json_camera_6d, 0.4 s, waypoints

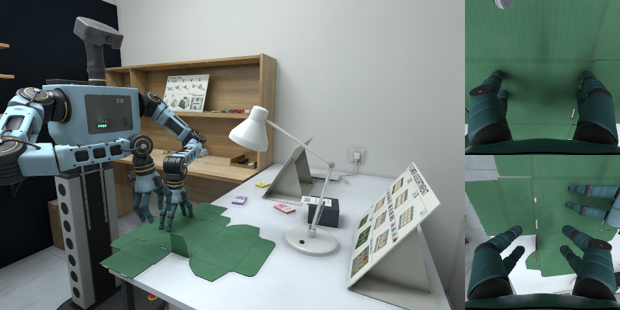R -244 182 808, 15 96 25, 47 -29 83, 59, tips 19 -38 131, 19 38 131, -19 38 131, -19 -38 131. L -214 252 979, 0 98 20, 48 -18 86, 112, tips 19 66 131, 19 -66 131, -19 -66 131, -19 66 131. Base. Camera 1212, 1 -98 -21
{"right": {"position": [-0.244, 0.182, 0.808], "rotation": [-0.870, 0.010, 0.494, 0.470, -0.289, 0.834], "gripper": 0.059, "thumb": [0.019, -0.038, 0.131], "index": [0.019, 0.038, 0.131], "middle": [-0.019, 0.038, 0.131], "ring": [-0.019, -0.038, 0.131]}, "left": {"position": [-0.214, 0.252, 0.979], "rotation": [-0.877, -0.100, 0.470, 0.480, -0.177, 0.859], "gripper": 0.112, "thumb": [0.019, 0.066, 0.131], "index": [0.019, -0.066, 0.131], "middle": [-0.019, -0.066, 0.131], "ring": [-0.019, 0.066, 0.131]}, "base": [0.000, 0.000, 0.000]}

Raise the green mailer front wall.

{"right": {"position": [-0.333, 0.190, 0.855], "rotation": [-0.859, 0.102, 0.502, 0.478, -0.190, 0.857], "gripper": 0.059, "thumb": [0.019, -0.038, 0.131], "index": [0.019, 0.038, 0.131], "middle": [-0.019, 0.038, 0.131], "ring": [-0.019, -0.038, 0.130]}, "left": {"position": [-0.213, 0.261, 0.982], "rotation": [-0.878, -0.104, 0.467, 0.478, -0.177, 0.860], "gripper": 0.101, "thumb": [0.018, 0.063, 0.132], "index": [0.019, -0.060, 0.132], "middle": [-0.019, -0.061, 0.133], "ring": [-0.019, 0.058, 0.134]}, "base": [0.000, 0.000, 0.000]}
